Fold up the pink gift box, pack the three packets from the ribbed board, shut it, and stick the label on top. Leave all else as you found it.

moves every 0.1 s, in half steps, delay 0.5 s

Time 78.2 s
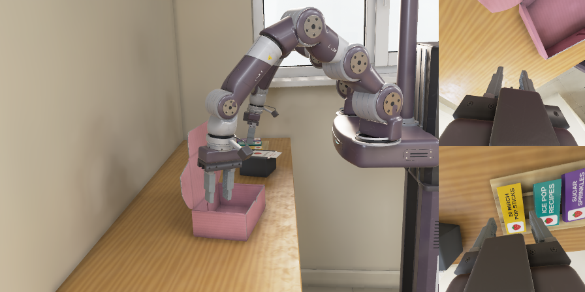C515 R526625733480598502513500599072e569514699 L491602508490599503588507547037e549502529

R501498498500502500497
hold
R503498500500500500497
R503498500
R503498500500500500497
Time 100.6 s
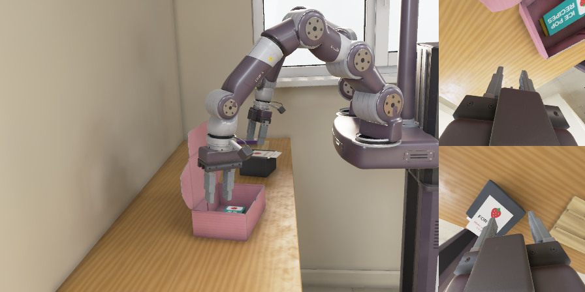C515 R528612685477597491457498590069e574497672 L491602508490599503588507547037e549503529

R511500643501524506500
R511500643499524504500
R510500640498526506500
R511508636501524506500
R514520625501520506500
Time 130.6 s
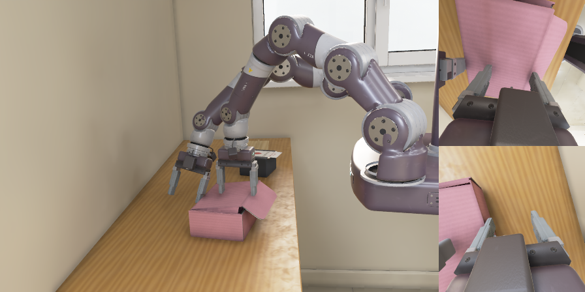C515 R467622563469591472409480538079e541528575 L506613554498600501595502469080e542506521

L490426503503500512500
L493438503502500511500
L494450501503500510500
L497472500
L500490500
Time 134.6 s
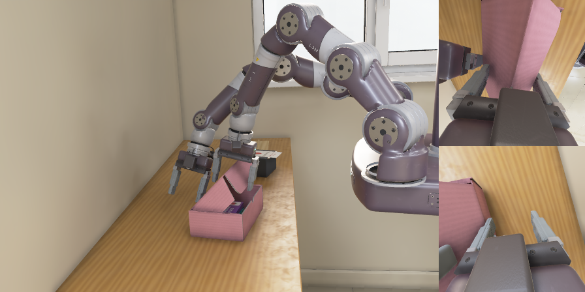C515 R467621563469591472409480537079e541528575 L501610556482598506593519469094e546500519

L519474494503500510500
L526460491503500507500
L526450491
L520446492497500493500
L516442494495500487500
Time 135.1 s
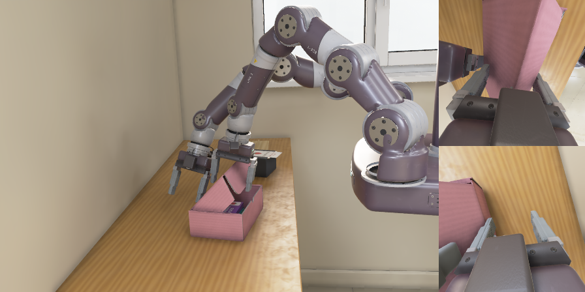C515 R467621563469591472409481537079e541528575 L501610556482598506593519469094e545501520

L516440494497500488500
R501500498 L519440494497500490491
L512442497
L500448500500500497485
L485470504
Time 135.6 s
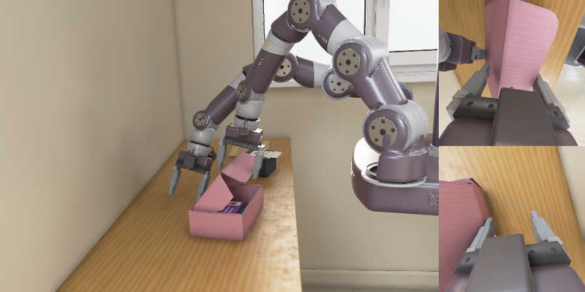C515 R467621563469591472409481537079e541528575 L506599554481598506593520469094e552493515

L475492507
L481502506
hold
hold
hold
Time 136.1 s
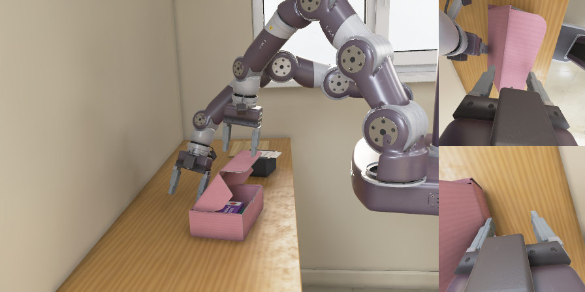C515 R467621563469591472409481537079e541528575 L507584554487599505594514469070e556488510

hold
hold
L500510500
L497522500
L496530502
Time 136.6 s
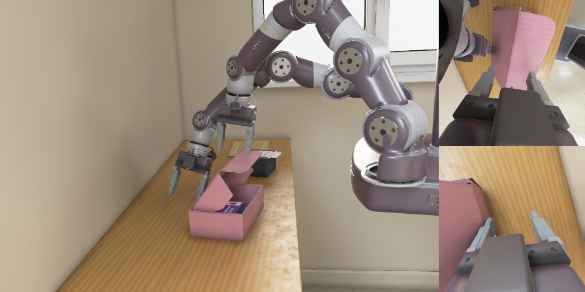C515 R467621563469591471409481537079e541528575 L504585555487599505594514469070e554489511

L497532500
L497536500
L497540500
L497544500
L497544500
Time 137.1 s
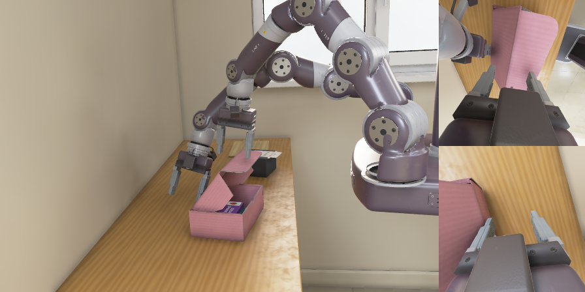C515 R467621563469591472409481537079e541528575 L504587555487599505594514469070e553490512

L499546502
L500544500
L503544500
L504542498
L504538498500500500500
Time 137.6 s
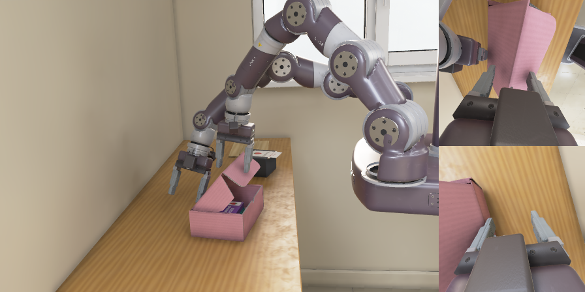C515 R467621563469591472409481537079e541528575 L503598555487599505594513469071e549494515

L504532498
L504524498498500499500
L504518498498500496500
hold
L500508500
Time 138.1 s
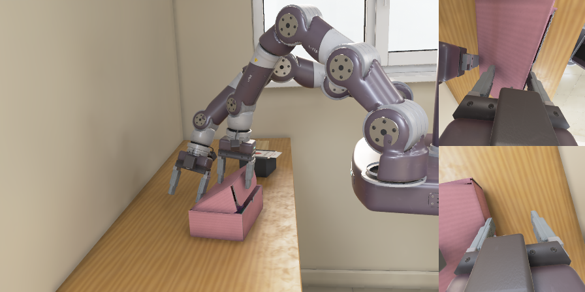C515 R467621563469591472409480537079e541528575 L503610555488599504594513469071e545500519

hold
hold
L501510498497500493509
L504516498497500488519
L504522498494500484500
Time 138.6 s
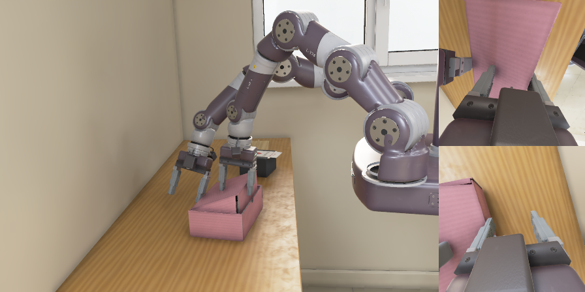C515 R467621563468591472409480537079e541528575 L504614555489599504594511469071e543503521

L508522496494500484500
L507520497495500487500
R503498500 L504514498495500489500
L504508498497500493500
hold
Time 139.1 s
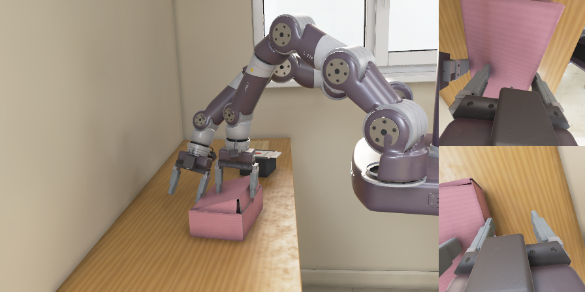C515 R467621563469591472409480537079e541528575 L504617555494600502595506469089e542505522

hold
R503488517503500500500 L504498498500500497497
R506478536504500498500 L502488497500500497484
R513464564510502497500 L494476491
R526458580513502495500 L482466487498500499475
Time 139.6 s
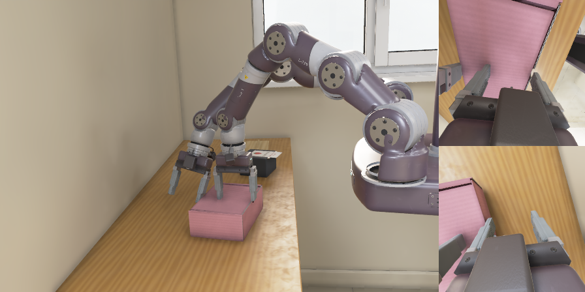C515 R467622563469591472409480538079e541528575 L505620555502600499595498469090e538510523

R547458595520500492500 L463468473
R565466601523500492493 L444474462500496500481
R574476592523500492500 L437482460505488503500
R573486577523500492488 L443486466508480506486
R571494566520500492500 L449490471513472507500
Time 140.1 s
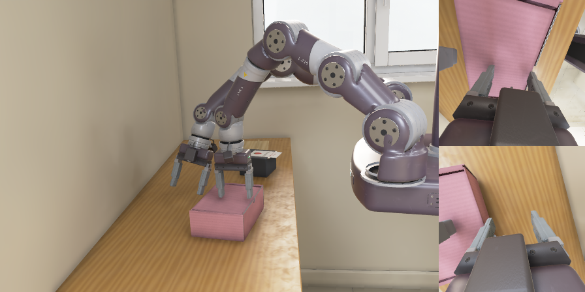C515 R468617572470592476409480537079e543525578 L503617554503600499595497469059e539509522

R570498557519500494489 L454492475514468508491
R572500554518500496500 L459494478513466509500
R575502556517502500490 L462494480511470508495
R586504562519502508500 L476496485508480506500
R597508567520502520494 L489498492505490503500
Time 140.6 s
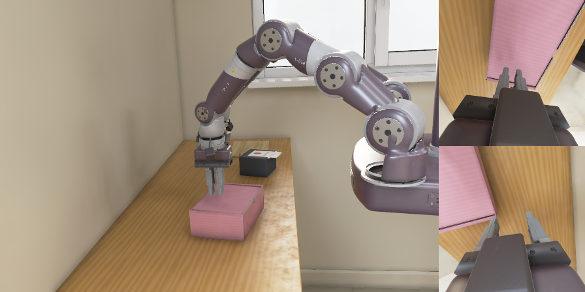C515 R485610595476597494408479533061e551511585 L489612545501600503598499478015e533508515

R605510573524502525500
R609510575527502527500
R610508576532504528500
R614510581537506527500
R612510580543508523500
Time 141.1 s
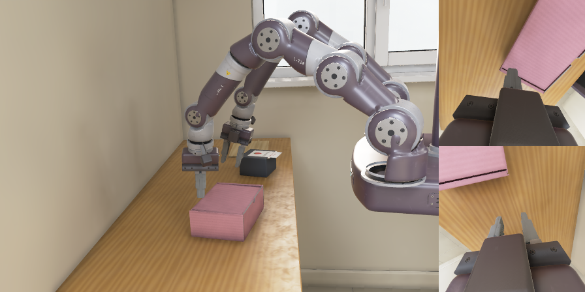C515 R505611611473596509409472530033e560502589 L480611541494599513600506503000e530507509

R608510580545508520500
R592510574535508520500
R572510568520504524500
R545512561502500528500
R525512555490496532500
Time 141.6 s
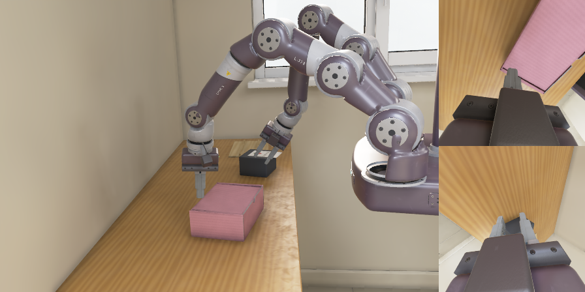C515 R532614630452581534420443521034e572498600 L479611541493599513600506504000e530507508

R516512550483492534500 L501498498
R514512549481490533500
R515508540484492526500
R512504528489494519500
R505500513
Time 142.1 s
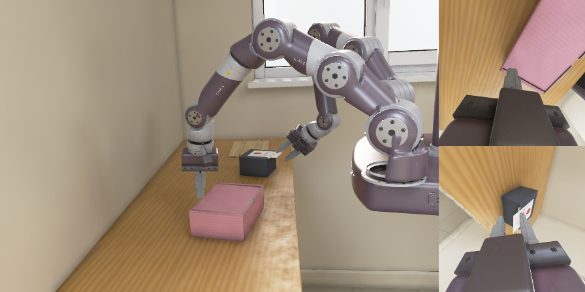C515 R550617648437561548436424513034e583511622 L479611541493599513600506504000e530507508

R502498504498500503500
hold
hold
hold
hold
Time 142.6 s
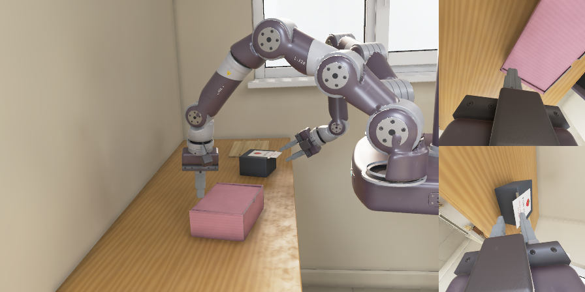C515 R553620659421550536454413520034e599520636 L479611541493599513600506504000e530507508

R501498496
R499496494 L501498496
hold
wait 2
R492496504
R483494510
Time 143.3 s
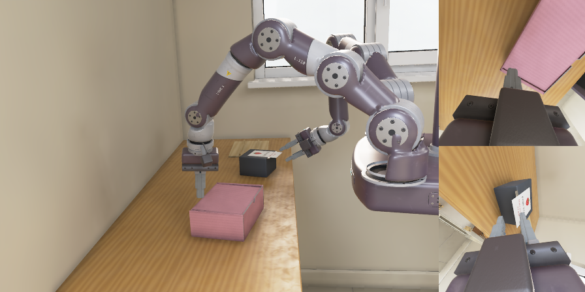C515 R553620659421550536455413521034e600521637 L479611541493599513600506504000e530507508

R476490513500502500500
R475488511
R481484509
R489486505
R497490500
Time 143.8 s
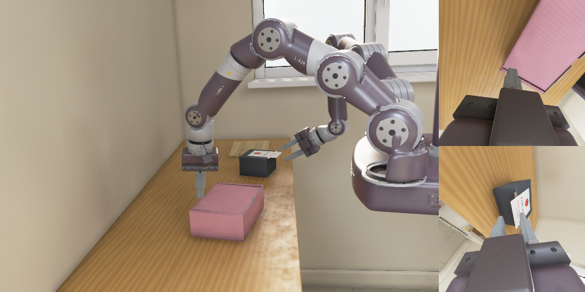C515 R551619660421550536455413521034e599521637 L479611541493599513600506504000e530507508

hold
hold
R501498498502500501483
hold
hold
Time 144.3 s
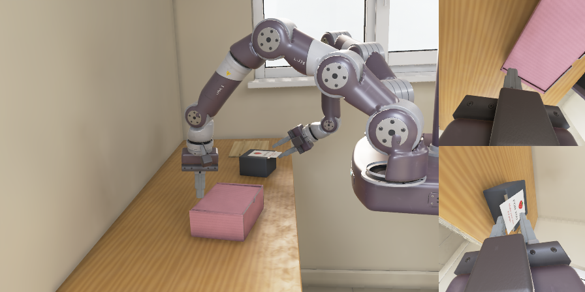C515 R546617663422550536455414522034e595519635 L479611541493599513600506504000e530507508

hold
R501496496500500500483
hold
hold
hold
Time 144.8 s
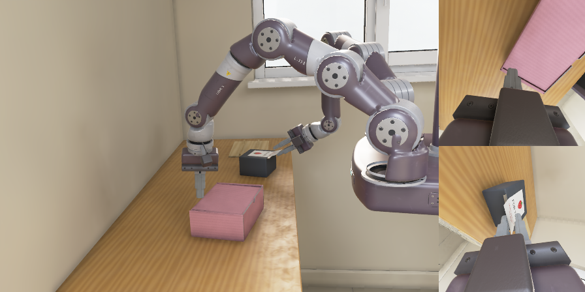C515 R546617663421550537455413521017e595519635 L479611541493599513600506504000e530507508

R503490495
R507480493
R515466489
R520452490
R524438487
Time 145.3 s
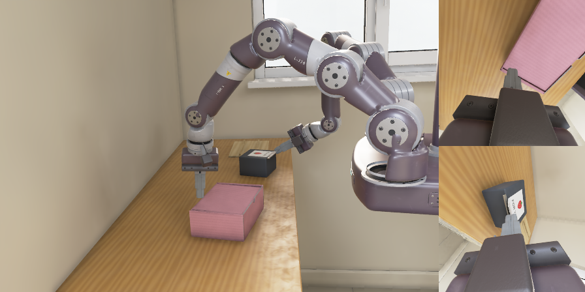C515 R546616663421550537455413521000e595518634 L479611541493599513600506504000e530507508

R522430479
R504440456 L501498498
R480458432500496500500
R458478408500494500500
R444492393500494500500
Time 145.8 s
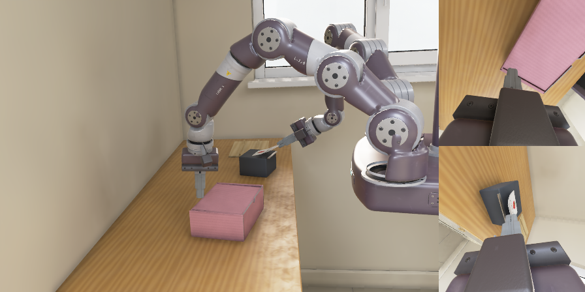C515 R549609661421550537455413521000e598512632 L479611541493599513600506504000e530507508

R438496387499494502500e430498440 Le500498500
R438496384499494502500e430500426
R438496384499494502500e432500417 Le501502498
R438496384500494500500
R439496385500492500500
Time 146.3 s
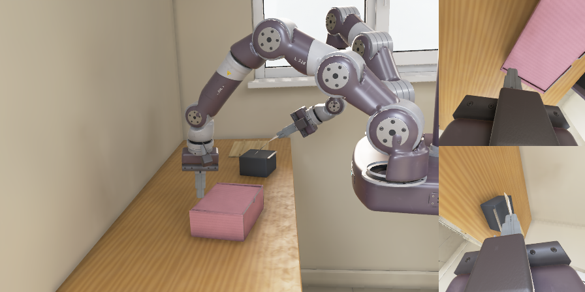C515 R547598648421550536454413520000e596500620 L479611541493599513600506504000e530507508

R439498385499492502500
R439498385499494502500
R444500386499494502500
R453502387
R460506390
